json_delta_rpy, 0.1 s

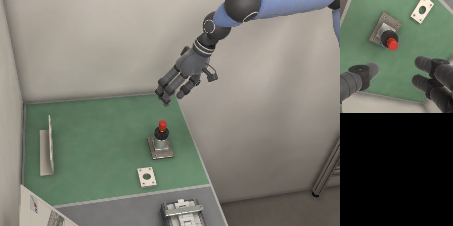R 696 -363 226, 34 11 -94, 50 82 28, 50, tips 0 -37 176, 15 36 178, -15 35 178. Base. Camera 522 580 1007, 14 -73 -66, -96 -26 9

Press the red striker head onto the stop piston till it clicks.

{"done": true}
